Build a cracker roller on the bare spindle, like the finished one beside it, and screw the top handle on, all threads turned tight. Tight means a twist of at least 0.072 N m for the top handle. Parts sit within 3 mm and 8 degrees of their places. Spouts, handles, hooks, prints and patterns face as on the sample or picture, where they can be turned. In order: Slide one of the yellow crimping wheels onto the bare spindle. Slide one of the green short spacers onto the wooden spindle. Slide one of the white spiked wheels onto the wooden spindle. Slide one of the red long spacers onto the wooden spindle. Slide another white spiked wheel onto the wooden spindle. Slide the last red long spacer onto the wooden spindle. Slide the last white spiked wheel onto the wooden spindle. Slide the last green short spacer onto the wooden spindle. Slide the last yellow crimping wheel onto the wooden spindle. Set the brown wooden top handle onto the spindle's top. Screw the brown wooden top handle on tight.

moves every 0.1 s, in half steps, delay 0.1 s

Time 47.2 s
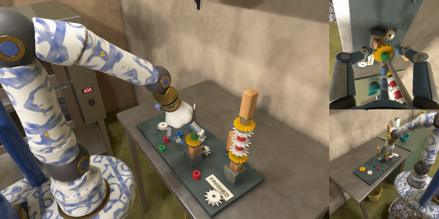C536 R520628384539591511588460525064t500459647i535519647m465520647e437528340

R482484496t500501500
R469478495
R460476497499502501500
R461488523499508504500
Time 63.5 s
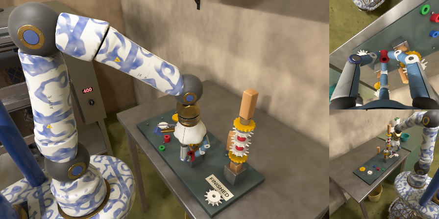C536 R518630367506599509552489585018t500483645i515509645m485508646e444528350

R494420520500536503500
R496422521500536500500
R494420523500536500500
R494418523501536501500
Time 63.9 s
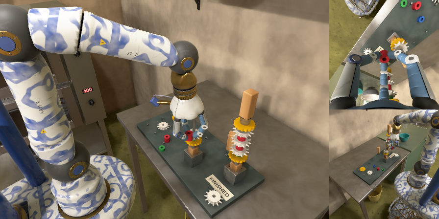C536 R517612371509599507573489568018t500483645i515509645m485508646e436528343

R500422523501536501500
R506428525501534501500
R514442531500530503500
R520458537499526501500
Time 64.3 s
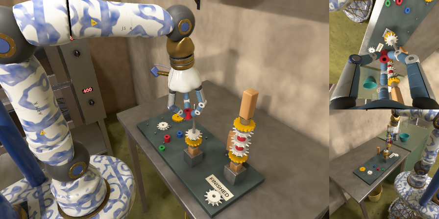C536 R517594376510599505588489546018t500483645i515509645m485508646e435528343

R523474537500522500500
R520486528500516500500
R513498518500510500500
R509506511501506499500i490493495m512494494
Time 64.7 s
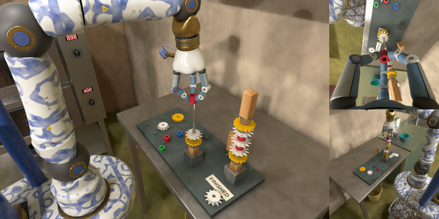C536 R521588383510599503595490530018t500483645i515509645m485508646e440528349

R503506506
R501502501
hold
hold
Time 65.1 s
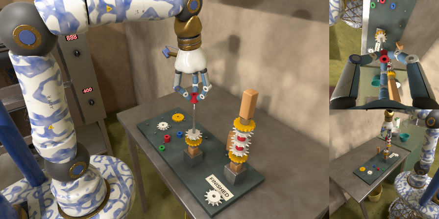C536 R522588384511599503596489527018t500483645i516508645m485508646e441528350

hold
R500502500
R500504500
R500506500
R501506499
R501508499
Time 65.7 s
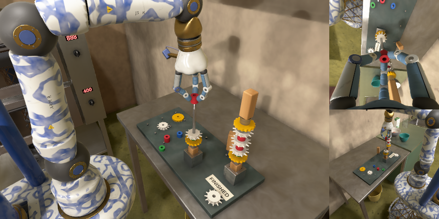C536 R522589384511599503596489528018t500483645i516508645m485508646e441528350

R500508500
R500508500
R500510500
R500510500
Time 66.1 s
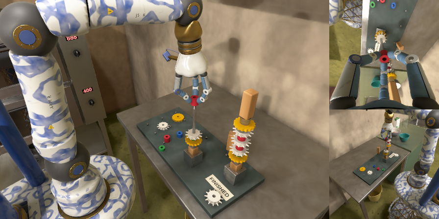C536 R522591384511599503595489528018t500483645i516508645m485508646e441528350

R500510500
R500510500
R500510500
R500510500
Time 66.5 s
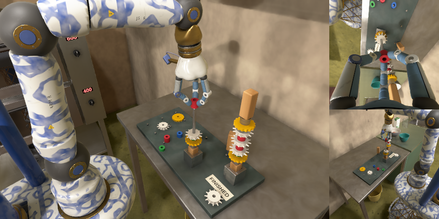C536 R522594384511599503595489528018t500483645i516508645m485508646e441528350

R500508500
R500506500
hold
hold
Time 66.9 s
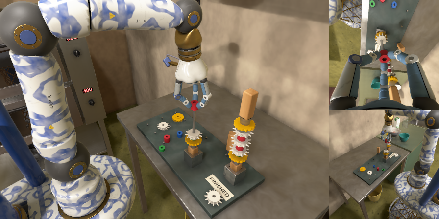C536 R522596384511599503595489528018t500483645i516508645m485508646e441528350

hold
R500514500
R500532500
R500546500
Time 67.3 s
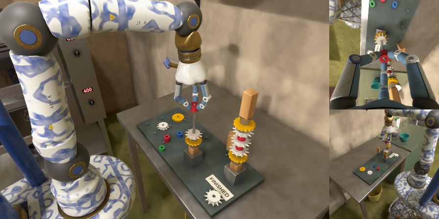C536 R522598384511599503595489528018t500483645i516508645m485508646e441528350

R500554500
R500558500
R500556500
R500548500
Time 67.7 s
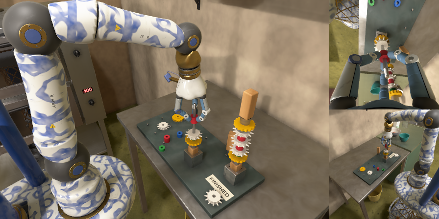C536 R522610384511599503595489528018t500483645i516508645m485508646e443528352

R500538500
R500526500
R500518500
R500508500
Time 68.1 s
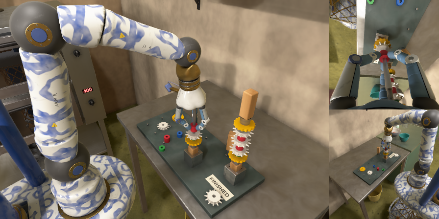C536 R522618384511599503595489528018t500483645i516508645m485508646e444528353

hold
hold
Rt500504498i494496497m506497497
Rt500501500i499500500m501500500
Rt500499500i501501500m499501500
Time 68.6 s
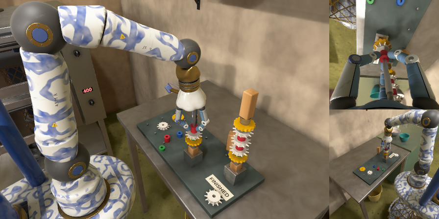C536 R522618384511599503595489528019t500482646i516508646m485508646e445528354

R500498500t500499500i501501500m499501500
R500488500t500498500i502501500m498501500
R500476503t500497500i502501500
R500474520500502503500t500491500i507504500m492505500
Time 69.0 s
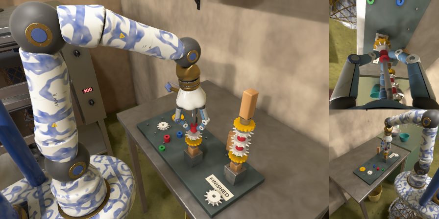C536 R522617384511599503595489528024t500480646i518510646m483510646e444528353

R500480540500504503500t500486500i512507500m488507500
R498500562500504503500t500483500i515509500m485509500
R489522576499506504500
R472540577499506504500
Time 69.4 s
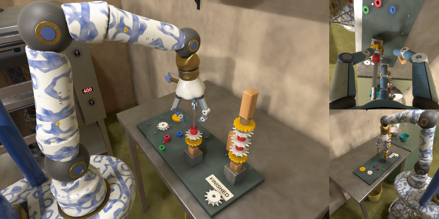C536 R522615395509600502596491525055t500464646i531517646m470517646e446529357

R455548571500506503500e500506534
R450552565500508503500
R452556565499508504500
R455558565500506506500
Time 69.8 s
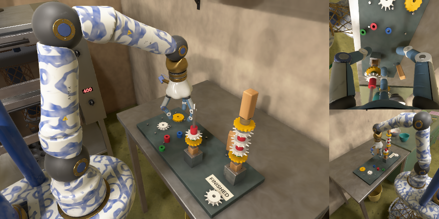C536 R513625410506600501598494519063t500460646i535520646m466520646e448531365

R452556565501506504500
R452554563501506504500
R454552561501506504500
R459546555501506504500
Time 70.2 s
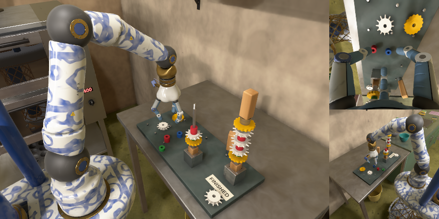C536 R502638424502600500599498515063t500460646i535520646m466520646e450534375

R465536547500506503500
R473532536500504503500
R482530524
R490524513
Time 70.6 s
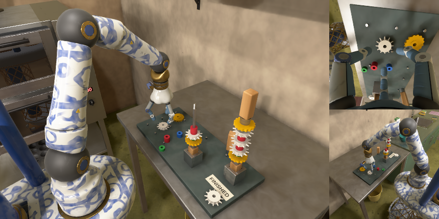C536 R495646434500600499599500511063t500460646i535520646m466520646e450537383

R496518504
hold
hold
hold
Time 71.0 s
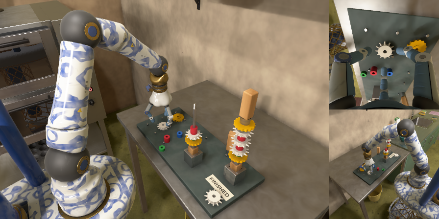C536 R495649435500600500599500511063t500460646i535520646m466520646e451539386

R500500500500502500500
hold
hold
R500504500500504500500
R500510500500510500500
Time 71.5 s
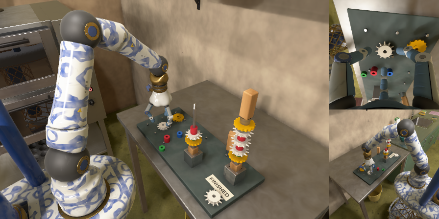C536 R495650435500600500599500510063t500460646i535520646m466520646e451539386

R500510500500514500500
R500508500500514500500
R500506500500514500500
R500506500500516500500
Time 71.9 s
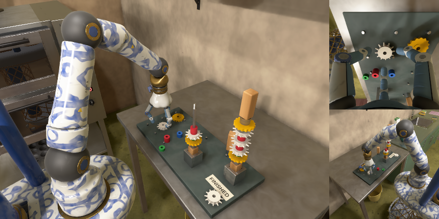C536 R495652435500600500600500501063t500460646i535520646m466520646e451540387

R500506500500516500500
R500508500500514500500
R500514500500512500500
R500522500500510500500
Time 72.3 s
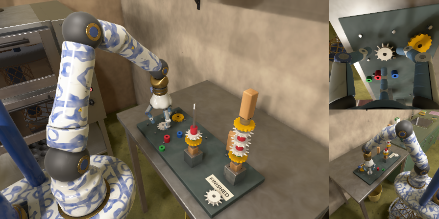C536 R495653435500600500599500490063t500460646i535520646m466520646e451540388

R500522500
R500518500
R500512500
hold
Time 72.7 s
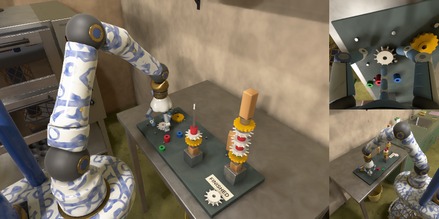C536 R495658435500600500599500486063t500460646i535520646m466520646e452542391

hold
hold
Rt500504500i496498500m504498500
Rt500510500i491495500m509495500
Rt500511500i490494500m510494500
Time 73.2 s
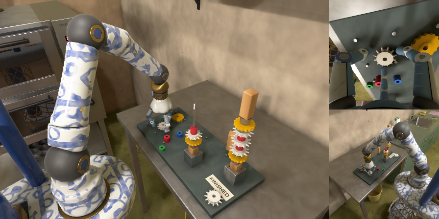C536 R495658435500600500599500486059t500463646i533519646m468519646e452542391

Rt500511500i490495500m510494500
Rt500505501i500500501m501500500
Rt500502499i496497498m505497498
Rt500506497i490494496m510494496
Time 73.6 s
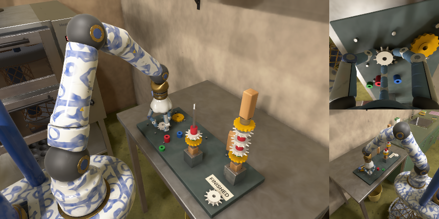C536 R495658435500600500599500486046t500471647i528516647m473516647e452542391

Rt500509496i486492494m514491494
R500492500t500511496i485491494m515491494
R500480500i486492495
R504464493500498500500
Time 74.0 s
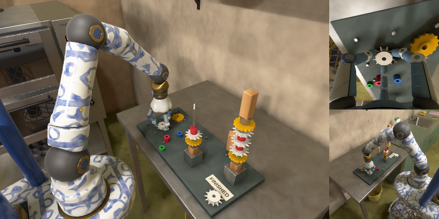C536 R495657435500600500599500486040t500472646i525514645m476514646e452542391

R511450483500496500500t500510497
R518438467500492500500
R525430455500488500500
R531422446500486500500
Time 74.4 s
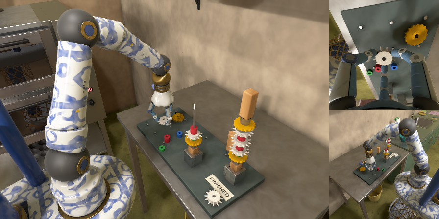C536 R497645430500600500600500490039t500472646i524514646m476514646e450538384

R532418445499486501500
R531416446499486501500
R531414446500486500500
R532414445500486500500
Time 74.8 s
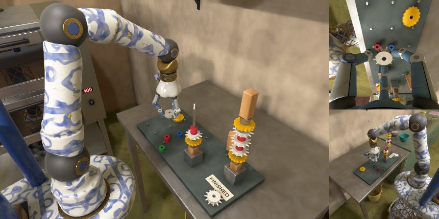C536 R504627418500600501600500501039t500472646i524514646m476514646e448532371

R534416443499486501500
R535418445497484500500
R532416447499484499500
R529416447500486500500
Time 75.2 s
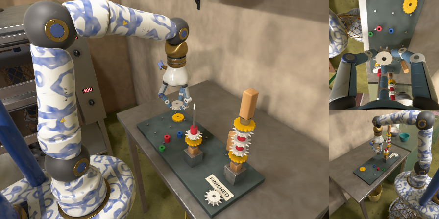C536 R511609406500600501599500513039t500472646i524514646m476514646e446530361

R529418447499486501500
R531430446497488500500
R532448445497490500500
R528468446500490500500
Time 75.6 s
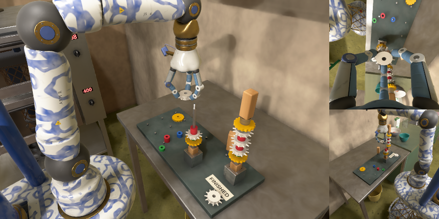C536 R518592394500600500598500522039t500472646i524514646m476514646e445529357

R524486453500492500500
R518496465499494499500
R511506480
R504510490
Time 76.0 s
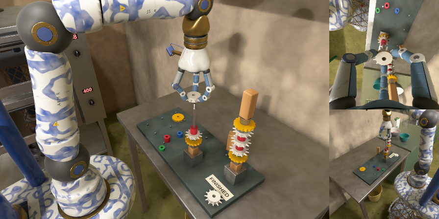C536 R522589385500600500596500528039t500472646i524514646m476514646e446529356

R501504496
R501500499
hold
hold
hold
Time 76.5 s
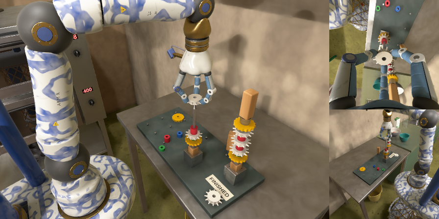C536 R523591384500600500596500528039t500472646i524514646m476514646e446529356

hold
R499504501
R500508503
R500508503
R499508501
R499508501
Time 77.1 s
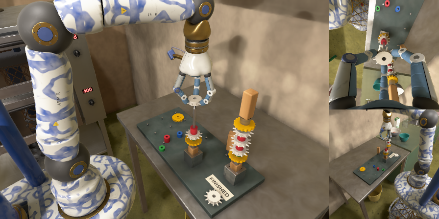C536 R523592384500600500596500528039t500472646i524514646m476514646e446529356

R500508500
R500510500
R500510500
R500510500
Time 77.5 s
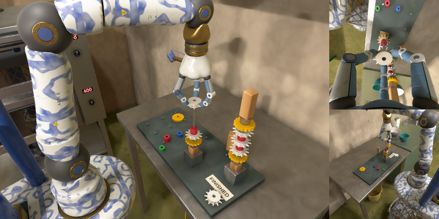C536 R523594385500600500596500528039t500472646i524514646m476514646e446529356

R500510500
R500508500
R500508500
R500510500
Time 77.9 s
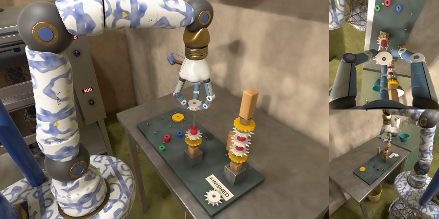C536 R523596385500600500596500528039t500472646i524514646m476514646e446529356

R500510500
R500498500
hold
hold
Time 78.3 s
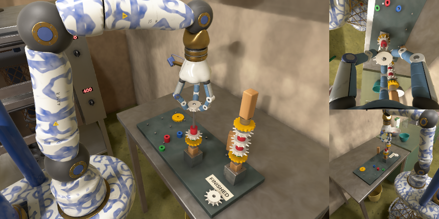C536 R522597385500600500596500528039t500472646i524513646m477514645e446529356

hold
R500500500
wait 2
R500496500
R500494500
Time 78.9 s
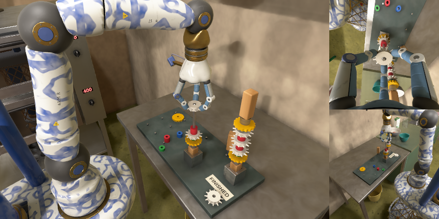C536 R523597385500600500596500528039t500472646i524513646m477514645e446529356

hold
hold
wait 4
R501498499
R501500499
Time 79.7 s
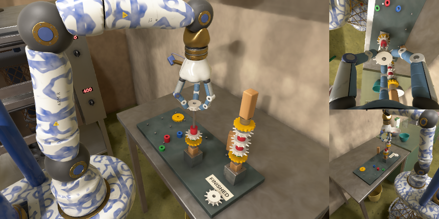C536 R523596385500600500596500528039t500472646i524513646m477514645e446529356

R501506499
R500508500
R500508500
R500506500
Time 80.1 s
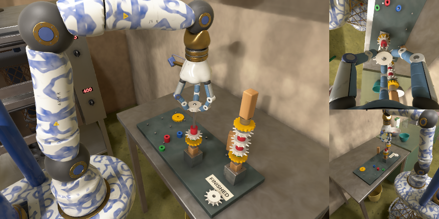C536 R523597384500600500596500527039t500472646i524513646m477514645e447529356

hold
hold
hold
R500516500
R500534500
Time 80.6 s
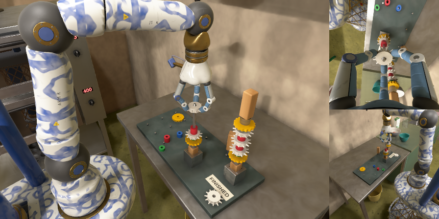C536 R523598384500600500596500528039t500472646i524513646m477514645e447529356

R500550500
R500556500
R500552500
R500544500
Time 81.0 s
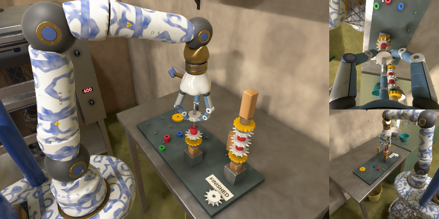C536 R523608384500600500596500528039t500472646i524513646m477513645e448529357

R500532500
R500520500
R500510500
hold
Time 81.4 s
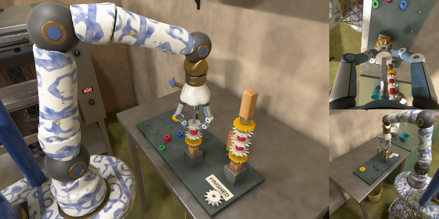C536 R523616384500600500596500528039t500472646i524513646m477513645e449530358

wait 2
Rt500508497i489494496m511494496
Rt500501499i497499499m503499499
Rt500492501i506504501m493504501
R500496500t500489501i509506501m490506501
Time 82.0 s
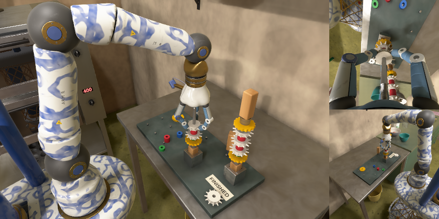C536 R523616384500600500596500528040t500472646i525514646m476514646e449530358

R500486500t500489501i510506501m490506501
R500476503t500495500i506504500
R499472521500504500500i502501500m498501500
R496474544500508500500
